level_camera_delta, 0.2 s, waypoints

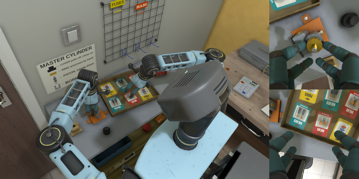R 63 776 657, -22 96 20, 66 0 75, 78, tips 18 -47 131, 19 47 131, -19 47 131, -19 -47 131. L -147 845 574, 0 100 -1, 18 -1 -98, 31, tips 19 24 131, 19 -23 131, -19 -10 127, -19 11 127. Base. Camera 933, 6 76 64, 100 -8 0

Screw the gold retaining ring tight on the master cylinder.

R500500500500500500499t500500500i500500500m500500500r500500500 L504500490500434500505t500501500i500498500m500487503r500512503 B500500500
